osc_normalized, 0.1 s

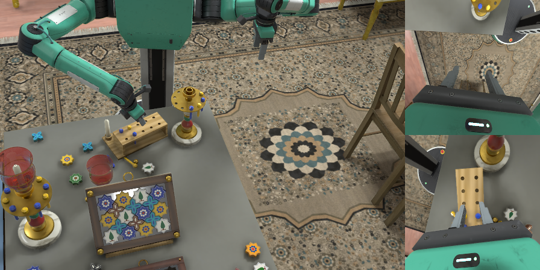R 528 -38 937, -23 27 -94, 74 67 1, 33. L 457 402 1260, 1 0 -100, -99 -14 -1, 65. Base. Camera 1793 105 2298, -66 6 -75, 1 100 7

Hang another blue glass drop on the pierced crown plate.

[0.060, -0.046, -0.035, -0.003, 0.001, 0.014, 0.40, 0.000, 0.000, 0.000, 0.000, 0.000, 0.000, -0.18, 0.000, 0.000, 0.000]
